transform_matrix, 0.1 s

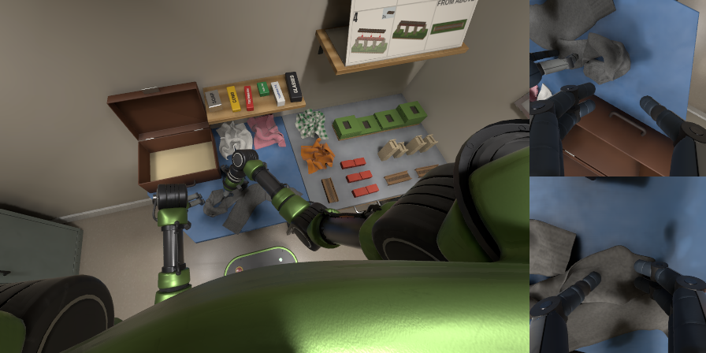R 457 27 21, 5 0 -100, 47 -88 2, 40, tips 0 -29 146, 12 28 146, -12 27 147. L 390 198 131, 28 -25 -93, -26 91 -32, 54, tips 0 36 145, 12 -35 146, -12 -35 147. Base. Camera 91 -14 939, 40 -10 -91, -24 -97 0
right matrix: 0.883 0.466 0.054 0.457 0.467 -0.884 0.003 0.027 0.049 0.023 -0.999 0.021; gripper: 0.040; thumb: 0.000 -0.029 0.146; index: 0.012 0.028 0.146; middle: -0.012 0.027 0.147
left matrix: -0.922 -0.264 0.284 0.390 -0.337 0.908 -0.249 0.198 -0.192 -0.325 -0.926 0.131; gripper: 0.054; thumb: 0.000 0.036 0.145; index: 0.012 -0.035 0.146; middle: -0.012 -0.035 0.147
base: 0.000 0.000 0.000

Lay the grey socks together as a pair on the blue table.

right matrix: 0.883 0.466 0.054 0.457 0.467 -0.884 0.003 0.026 0.049 0.023 -0.999 0.018; gripper: 0.039; thumb: 0.000 -0.028 0.146; index: 0.012 0.027 0.146
left matrix: -0.922 -0.264 0.284 0.390 -0.336 0.908 -0.249 0.199 -0.192 -0.325 -0.926 0.131; thumb: 0.000 0.035 0.145; index: 0.012 -0.035 0.147; middle: -0.012 -0.034 0.147
